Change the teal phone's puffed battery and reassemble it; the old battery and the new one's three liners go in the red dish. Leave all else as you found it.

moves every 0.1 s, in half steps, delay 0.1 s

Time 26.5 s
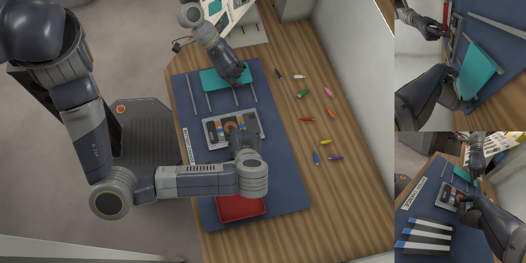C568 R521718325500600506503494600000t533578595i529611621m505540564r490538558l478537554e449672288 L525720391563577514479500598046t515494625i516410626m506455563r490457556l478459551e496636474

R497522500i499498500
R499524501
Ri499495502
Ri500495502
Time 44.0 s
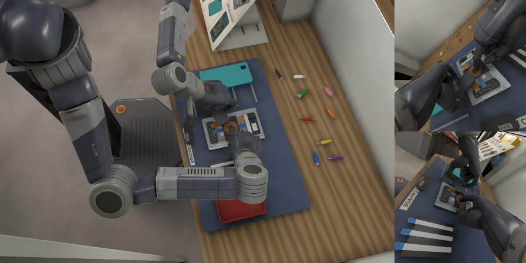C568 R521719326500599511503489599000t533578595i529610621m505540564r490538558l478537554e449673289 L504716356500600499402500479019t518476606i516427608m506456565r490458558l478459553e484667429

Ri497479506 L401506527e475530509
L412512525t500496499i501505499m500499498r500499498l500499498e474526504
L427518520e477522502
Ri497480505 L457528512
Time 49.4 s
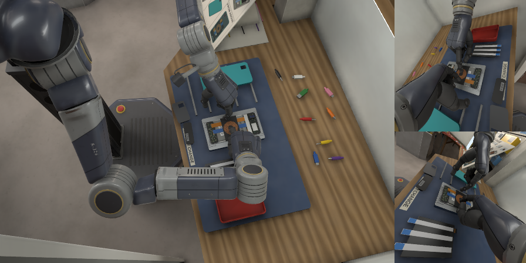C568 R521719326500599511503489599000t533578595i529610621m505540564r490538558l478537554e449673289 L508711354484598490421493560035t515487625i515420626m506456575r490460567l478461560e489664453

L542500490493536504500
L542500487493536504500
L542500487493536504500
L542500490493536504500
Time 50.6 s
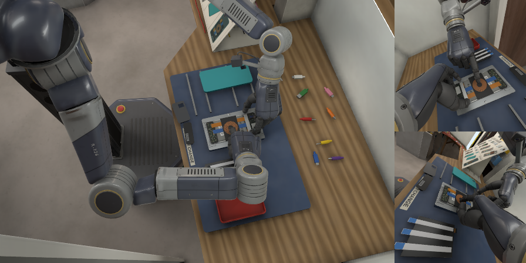C568 R521719326500599511503489599000t533578595i529610621m505540564r490538558l478537554e449673289 L531713347469595494478500598035t515487625i515419625m506456575r490460567l478461560e493655434

hold
hold
L499508501
Ri497480506 L499518501499502499500
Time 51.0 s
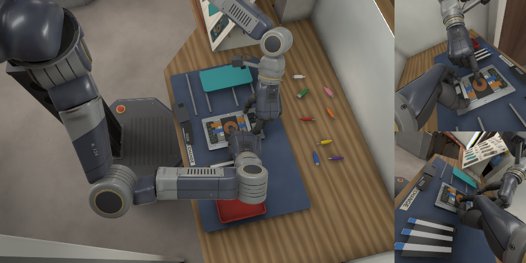C568 R521719326500599511503489599000t533578595i529610621m505540564r490538558l478537554e449673289 L531713347469595494479499598035t515487625i515419625m506456575r490460567l478461560e493655433

L499518501
L501512501
Ri498481505 L501506501
hold
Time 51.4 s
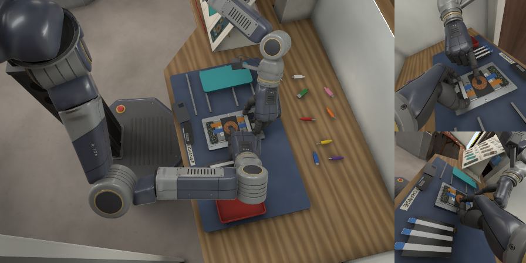C568 R521719326500599511503489599000t533578595i529610622m505540564r490538558l478537554e449673289 L531716347470595493480500598035t516488625i515420625m506456575r490460567l478461560e492656432

hold
Lt499492500i499508500
Lt500497500i500503500m500500499r500500499
Lt500488499i501511499m500500497r500500497l501500498
Ri498482504 Lt501479496i502519496l501500497
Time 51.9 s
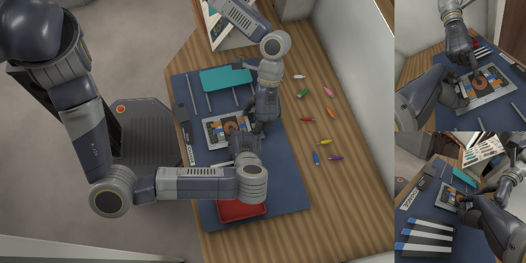C568 R521719326500599511503489599000t533578595i529610622m505540564r490538558l478537554e449673289 L531716347470595493480500598031t516485625i515422626m506456574r490460566l478461560e492656432

Lt501477495i502522495m500500497r500500497
Lm500500497r500500497l501500497
Ri497481504 Lm500500497r500500497
Lm500500497r500500497l501500498
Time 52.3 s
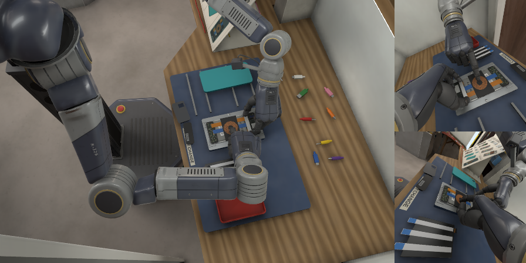C568 R521719326500599511503489599000t533578595i529610621m505540564r490538558l478537554e449673289 L531716347470595493480500598029t516483625i516423625m506456570r490460562l479461556e492656432

Lm500500497r500500497l500500498
Ri497480504
Lm500500497r500499497l500500498
hold
Ri497479505 Lm500500497l500499498
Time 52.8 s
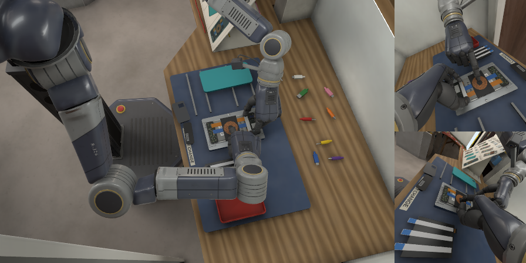C568 R521719326500599511503489599000t533578595i529610621m505540564r490538558l478537554e449673289 L531716347470595493480500598029t516483624i516423625m506456566r490460558l479461553e492656432

hold
L500502503m500499498r499499499l500499499
L500500503
L500498503
L500496503r500498499l500499499
L499494501
L499490501
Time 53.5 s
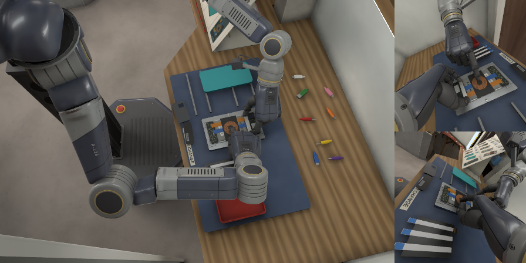C568 R521719326500599511503489599000t533578595i529610621m505540564r490538558l478537554e449673289 L531716347470595494480500598029t516483624i515423625m506455563r490458556l478459551e493656432

Ri497478506 L500488503
L500492503
L500494500
L497490503e508490509
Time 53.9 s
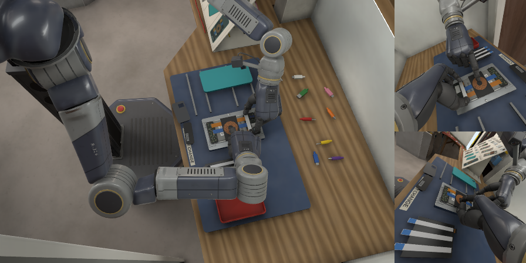C568 R521719326500599511503489599000t533578595i529609622m505540564r490538558l478537554e449673289 L531714347470595493480500598029t516483624i515423625m506455563r490457556l478458551e493656433

Ri497479505 L495482510e509492519
L491482526
Ri497479505 L483490547
L467498562
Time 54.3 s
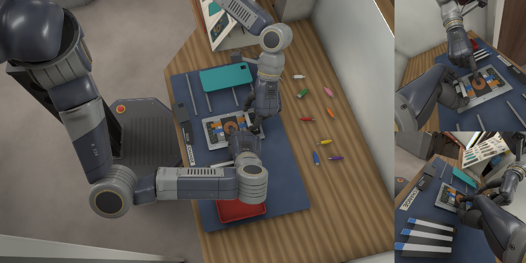C568 R521719326500599511503489599000t533578595i529610622m505540564r490538558l478537554e449673289 L530711349470595494480500598029t516483624i515423625m506455563r490457556l478458551e494655438

L448502565
L427504554e474530582
L412506533501500501500e472528568
Ri497480504 L406510517e469528552
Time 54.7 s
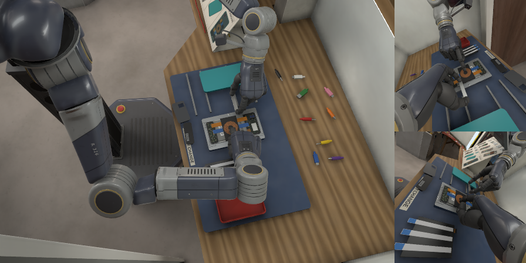C568 R521719326500599511503489599000t533578595i529609622m505540564r490538558l478537554e449673289 L519711363470595493479500598029t516483624i515423625m506455563r490457556l478458551e490662457

L407510513e468528542
L426512510e471524531
L453522507e478520517
L474528504e483516507
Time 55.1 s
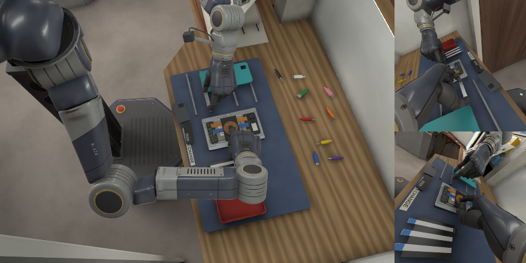C568 R521719326500599511503489599000t533578595i528609621m505540564r490538558l478537554e449674289 L500713366470595494479500598029t516483624i515423625m506455563r490457556l478458551e483668467

L490528501e489512502
Ri498481505 L500524500
L500516500
L500510500
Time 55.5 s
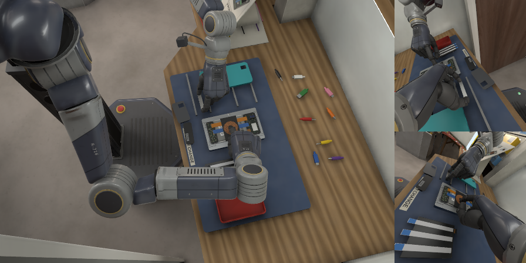C568 R521719326500599511503489599000t533578595i529609621m505540564r490538558l478537554e449674289 L497719367470595494479500598029t516483624i515423625m506455563r490457556l478458551e480671467

hold
hold
R499508499 L500500500i502521495
R499496499 Lt500486497i501515497m500501503r500501502l500501501
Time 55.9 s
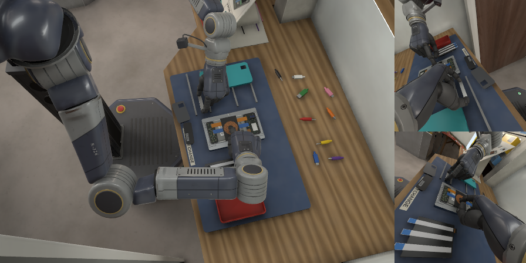C568 R521719326500599511503489599000t533578595i529610622m505540564r490538558l478537554e449673289 L497720367470595494480500598029t516483624i515423625m506455563r490457556l478458551e480671467

R499486499i498482504 L500498500t499498500i500502500m500501506r500501503l501501503
R496480496490502498500i497484503 L500496500t499506500i499494500m500502508r500502508l501502507
R487482498495508497500i499493501e481496493 L499494501t499508500i499492500m500501508r500501505l501501505
R477486502497514497500i501510498 L497492503i500492500m500500506
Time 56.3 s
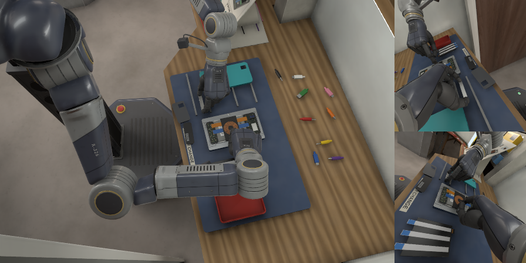C568 R521716325500600507504493600000t533578595i527592626m505540564r490538558l478537554e449673288 L497720366470595494479500598029t515484624i515423625m506457568r490458560l478460554e480671467

R471492504499516496500i502517496 L497490503i500497500r500500502l500500502
R471498504502518496500i502516496 L497484503t500501500
R471500504502518496500 L500472500r500500502l500500502
R470500503502518496500 L507462496r500500502
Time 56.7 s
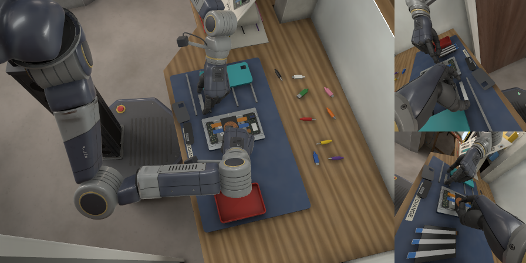C568 R516715326503600506516493599000t533578595i528606623m505540564r490538558l478537554e439676290 L497717366470595494480500598040t515491624i515416625m506457574r490459564l478461558e480670467

R470500503502518496500 L530470479499500501500
R470500503502518496500 L555484462500500503500r500501501
R470502503502518496500 L571492450498500504500e542468433
R474504501500518497500 L574496445498500504500
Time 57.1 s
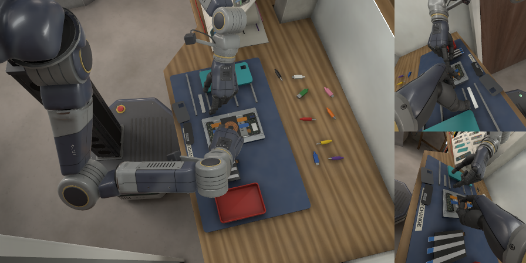C568 R510715326508599507529491595000t533578595i529609622m505540564r490538558l478537554e427681296 L504711362469595494479499598040t515491624i515416625m506457574r490459566l478460559e486666462

R480512502501512499500e469512522 L560498441
R486520502501508499500 L539502441
R491522502 L520508453499500499500
R496520501 L509512471
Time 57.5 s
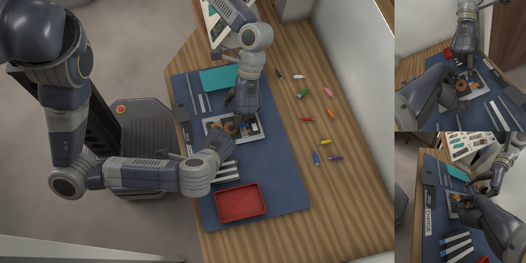C568 R506718326511599507539489592000t533578595i529609622m505540564r490538558l478537554e419685302 L517711348466594494480499598040t515491624i515416625m506457574r490460566l478460559e492660444

R497518500 L502510487
R497520500
R499520501
Ri501495502
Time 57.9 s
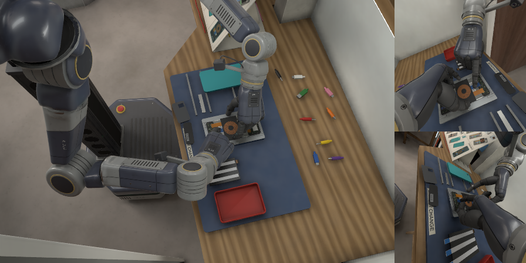C568 R506720325512599509539487591000t533578595i528614620m505540564r490538558l478537554e418686304 L518713344467594493480500598040t515491624i515416625m506457574r490460566l478460559e492659439

Ri501494502
Ri501493503
hold
Ri501493503
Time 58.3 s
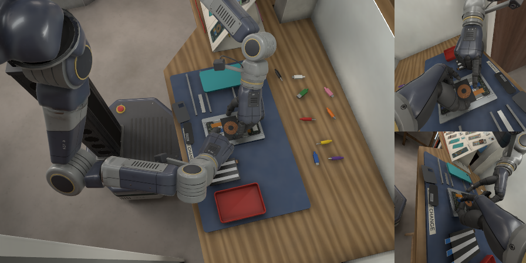C568 R506720326512599511539485591000t533578595i529614620m505540564r490538558l478537554e418686304 L519713344467594493480500598040t515491624i515416625m506457574r490460566l478460559e492659439

Ri501491503 L498498504
R498514504i501490503
hold
hold
hold
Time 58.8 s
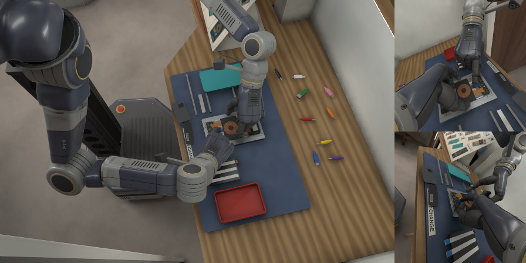C568 R506720326512599511539485591000t533578595i529612620m505540564r490538558l478537554e418686304 L519713344467594493480500598040t515491624i515416625m506457574r490460566l478460559e492659439

L500508500
Ri501491504 L500518500
L499518501
Ri501490504 L499510501
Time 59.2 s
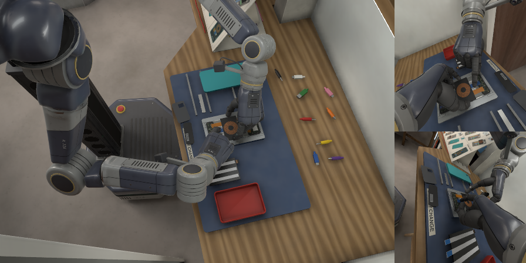C568 R506720326512599511539485591000t533578595i529613620m505540564r490538558l478537554e418686305 L519716344467594493480500598040t515491624i515416625m506457574r490460566l478460559e491660439

Ri501488504 L499504501
hold
Ri501488504
Ri501488504
Ri501487505 Li500504500
Lt500501500i500512500
Lt500497500i500503500
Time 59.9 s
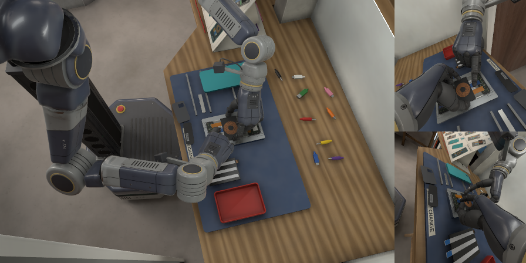C568 R506720326512599511539485591000t533578595i529612621m505540564r490538558l478537554e418686305 L519716344467594493480500598040t515491624i515416625m506457574r490460566l478460559e491661438

Lt501490500i501508500m500500498r500500498l501500499
Ri501487504 Lt501487499i501508499m500500497r500500497l501500498
Lt501488499i501510499m500500497r500500497l500500497
Ri501486504 Lt500490499i501512499m500500497r500500497
